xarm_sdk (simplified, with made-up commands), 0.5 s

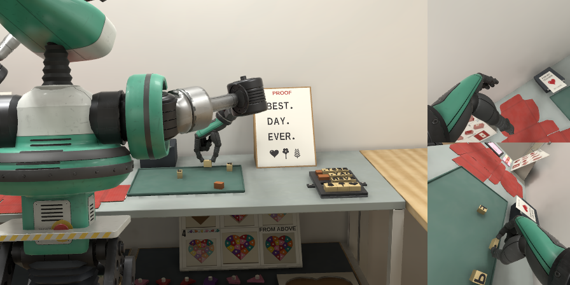R 595 -316 44, 3 0 -100, 11 99 0, 10, tips 15 29 124, 15 65 125, 7 43 71, -10 40 63, -21 40 57. L 587 50 401, 0 0 -100, -100 0 0, 96, tips 15 12 123, 21 -106 124, 4 -106 125, -13 -107 122, -28 -104 102. Base. Camera -1196 -367 551, 97 2 -25, 1 -100 -4
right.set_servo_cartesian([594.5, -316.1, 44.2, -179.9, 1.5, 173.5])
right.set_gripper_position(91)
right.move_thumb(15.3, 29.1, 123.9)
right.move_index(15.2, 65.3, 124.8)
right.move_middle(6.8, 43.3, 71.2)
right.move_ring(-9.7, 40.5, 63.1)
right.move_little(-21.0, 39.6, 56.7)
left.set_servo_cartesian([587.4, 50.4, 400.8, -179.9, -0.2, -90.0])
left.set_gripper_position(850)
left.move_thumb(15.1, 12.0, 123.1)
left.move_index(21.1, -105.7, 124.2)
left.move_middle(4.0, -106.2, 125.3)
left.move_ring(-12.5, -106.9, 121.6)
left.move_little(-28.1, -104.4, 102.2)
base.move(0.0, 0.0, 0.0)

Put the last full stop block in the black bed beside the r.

right.set_servo_cartesian([569.1, -357.1, 77.6, -181.6, 1.3, 166.0])
right.set_gripper_position(0)
right.move_thumb(16.3, 39.9, 120.9)
right.move_index(17.4, 54.4, 121.8)
right.move_middle(6.8, 43.4, 66.1)
right.move_ring(-9.7, 40.5, 58.3)
right.move_little(-21.0, 40.2, 53.4)
left.set_servo_cartesian([586.9, 50.6, 401.0, -179.9, -0.2, -90.0])
